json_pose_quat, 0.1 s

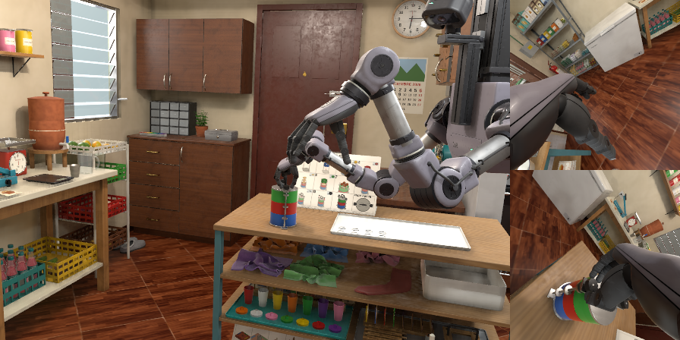R 587 -443 968, -6 -26 -97, 98 -21 0, 26, tips 15 26 124, 22 68 125, 5 67 125, -12 42 57, -27 39 52. L 592 425 1214, 0 0 -100, -100 0 0, 96, tips 15 12 123, 26 -105 124, 5 -106 125, -16 -106 122, -40 -102 103. Base. Camera 742 1395 1357, -1 -98 -18, -100 1 4
{"right": {"position": [0.587, -0.443, 0.968], "rotation": [0.082, 0.770, 0.624, -0.103], "gripper": 0.026, "thumb": [0.015, 0.026, 0.124], "index": [0.022, 0.068, 0.125], "middle": [0.005, 0.067, 0.125], "ring": [-0.012, 0.042, 0.057], "little": [-0.027, 0.039, 0.052]}, "left": {"position": [0.592, 0.425, 1.214], "rotation": [0.000, 0.707, -0.707, 0.000], "gripper": 0.096, "thumb": [0.015, 0.012, 0.123], "index": [0.026, -0.105, 0.124], "middle": [0.005, -0.106, 0.125], "ring": [-0.016, -0.106, 0.122], "little": [-0.040, -0.102, 0.103]}, "base": [0.000, 0.000, 0.000]}

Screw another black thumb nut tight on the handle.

{"right": {"position": [0.586, -0.443, 0.969], "rotation": [0.104, 0.580, 0.805, -0.076], "gripper": 0.030, "thumb": [0.015, 0.024, 0.124], "index": [0.022, 0.069, 0.125], "middle": [0.005, 0.069, 0.125], "ring": [-0.012, 0.041, 0.059], "little": [-0.028, 0.038, 0.053]}}
